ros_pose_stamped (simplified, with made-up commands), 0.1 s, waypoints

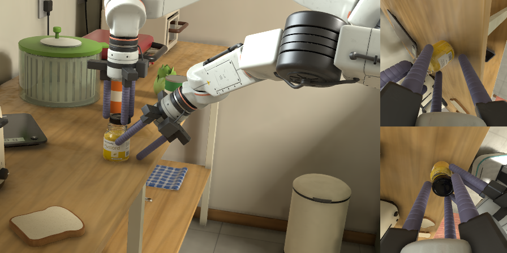R 674 -354 107, 0 0 -100, -75 -66 0, 49. L 649 -343 44, 64 -29 -71, -64 29 -71, 61. Camera 808 1031 573, -20 -92 -33, -98 18 8
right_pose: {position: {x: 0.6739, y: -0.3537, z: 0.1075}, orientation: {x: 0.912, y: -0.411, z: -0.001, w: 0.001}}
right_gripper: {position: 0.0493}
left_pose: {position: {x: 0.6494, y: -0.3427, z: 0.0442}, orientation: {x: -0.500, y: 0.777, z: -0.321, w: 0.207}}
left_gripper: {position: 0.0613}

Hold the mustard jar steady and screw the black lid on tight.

right_pose: {position: {x: 0.6779, y: -0.3543, z: 0.1039}, orientation: {x: 0.912, y: -0.411, z: -0.001, w: -0.002}}
right_gripper: {position: 0.0463}
left_pose: {position: {x: 0.6496, y: -0.3420, z: 0.0435}, orientation: {x: -0.500, y: 0.777, z: -0.322, w: 0.207}}
left_gripper: {position: 0.0569}
